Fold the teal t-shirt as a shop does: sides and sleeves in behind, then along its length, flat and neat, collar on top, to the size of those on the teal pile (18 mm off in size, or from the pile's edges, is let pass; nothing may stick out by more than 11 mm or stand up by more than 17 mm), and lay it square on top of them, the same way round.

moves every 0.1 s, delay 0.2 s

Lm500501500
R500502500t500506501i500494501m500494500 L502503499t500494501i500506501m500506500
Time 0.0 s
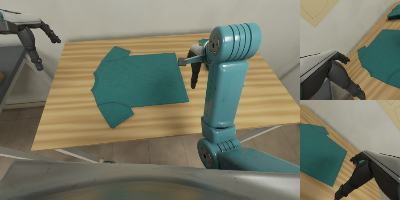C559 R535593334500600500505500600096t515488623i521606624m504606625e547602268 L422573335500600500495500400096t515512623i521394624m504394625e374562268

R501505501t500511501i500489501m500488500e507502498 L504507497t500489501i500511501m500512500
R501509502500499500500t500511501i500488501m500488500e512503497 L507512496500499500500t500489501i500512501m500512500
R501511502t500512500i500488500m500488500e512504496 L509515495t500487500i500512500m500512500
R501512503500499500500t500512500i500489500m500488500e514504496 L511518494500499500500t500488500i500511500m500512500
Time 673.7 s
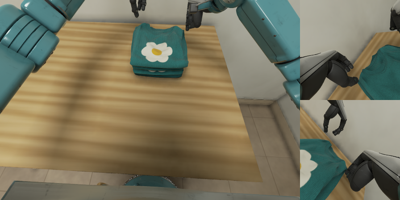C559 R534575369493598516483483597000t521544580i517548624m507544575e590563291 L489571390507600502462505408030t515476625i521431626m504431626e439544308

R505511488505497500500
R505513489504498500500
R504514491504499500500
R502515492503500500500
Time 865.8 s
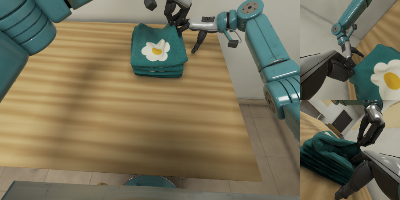C559 R532593372458590514415456528096t515488623i519595626m504606625e581569293 L518570368490595530403497477000t517452621i521443626m504455620e442534309

R497503500i501500500
R496503500
R496502500i501499500
R496502500
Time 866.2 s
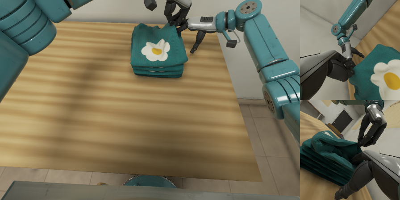C559 R531593373458590514415456528096t515488623i520596626m504606625e580569293 L518570368490595530403497477000t517452621i521443626m504455620e442534309

R496502500
Ri501498501
hold
hold
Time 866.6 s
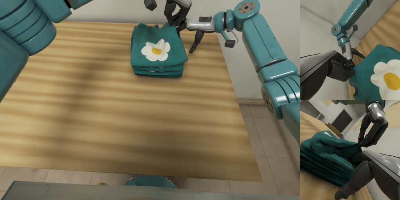C559 R530593373458590514415456529096t515488623i520595626m504606625e580569293 L518570368490595530403497477000t517452621i521443626m504455620e442534309

hold
hold
R499503500
hold
Ri501499500
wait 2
Ri501499500
hold
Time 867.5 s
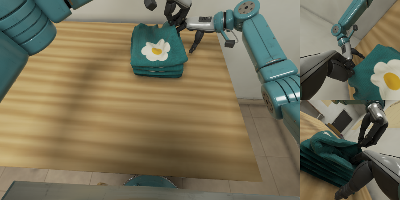C559 R530593373458590514415456529096t515488623i521595626m504606625e580569293 L518570368490595530403497477000t517452621i521443626m504455620e442534309

hold
hold
hold
Ri500498500
hold
Ri500498501
Ri500496501
hold
hold
Ri500497501
hold
hold
hold
Ri500498500
hold
Ri500499500
hold
hold
Ri500499500
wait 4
